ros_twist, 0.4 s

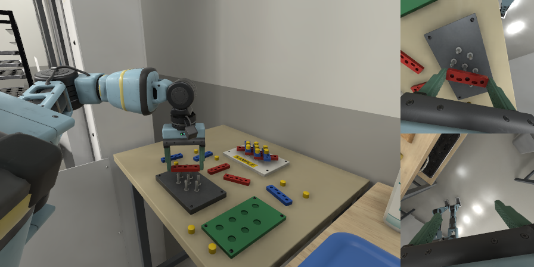R 416 -379 296, 0 0 -100, 0 -100 0, 110. L 273 560 72, -1 0 -100, -100 -4 1, 81. Base. Camera 317 -4 388, 0 93 -36, 100 -1 -2

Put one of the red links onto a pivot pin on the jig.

right_twist: {linear: {x: 0.000, y: 0.000, z: 0.000}, angular: {x: 0.00, y: 0.00, z: 0.00}}
right_gripper: {position: 0.110}
left_twist: {linear: {x: 0.017, y: -0.013, z: -0.010}, angular: {x: 0.00, y: 0.00, z: -0.42}}
left_gripper: {position: 0.072}
cmd_vel: {linear: {x: 0.000, y: 0.000}, angular: {z: 0.000}}
